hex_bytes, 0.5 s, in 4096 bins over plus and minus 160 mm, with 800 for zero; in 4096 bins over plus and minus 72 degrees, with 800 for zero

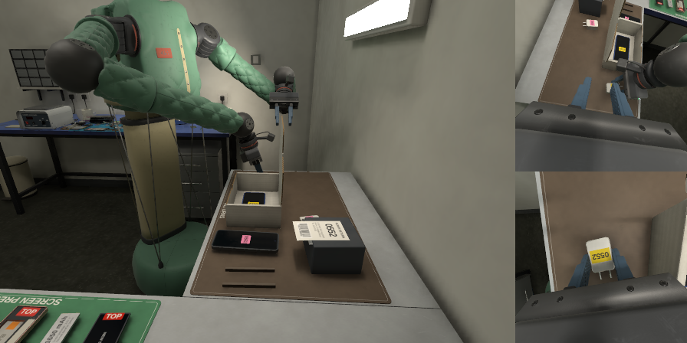R 15 416 984, 34 94 5, 14 0 -99, 39. L 98 224 1042, -4 71 -71, -100 0 6, 36. Base. Camera 1263, 0 38 93, 100 0 0

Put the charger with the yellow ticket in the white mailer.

8AA8B15257727F995EC4A800800800800800800AC8800800800
